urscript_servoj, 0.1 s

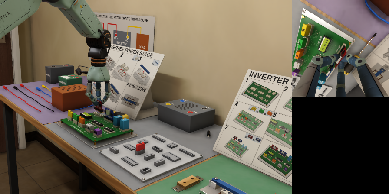R joints -24 46 73 -4 54 26, 544 247 77, 0 0 -100, 100 -1 0, 2, tips 0 -11 146, 5 6 145, -6 6 144. Torso joints 268. Base. Camera -107 -766 451, 64 72 -28, 75 -65 5
servoj([-0.4133, 0.8025, 1.2760, -0.0720, 0.9348, 0.4589])
rq_move(251)
set_thumb([0.000, -0.011, 0.146])
set_index([0.005, 0.006, 0.145])
set_middle([-0.006, 0.006, 0.144])
set_torso([0.268])
set_base([0.000, 0.000, 0.0000])

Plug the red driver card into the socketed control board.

servoj([-0.4112, 0.8093, 1.2648, -0.0656, 0.9475, 0.4527])
rq_move(214)
set_thumb([0.000, 0.013, 0.130])
set_index([-0.020, -0.012, 0.121])
set_middle([0.019, -0.010, 0.122])
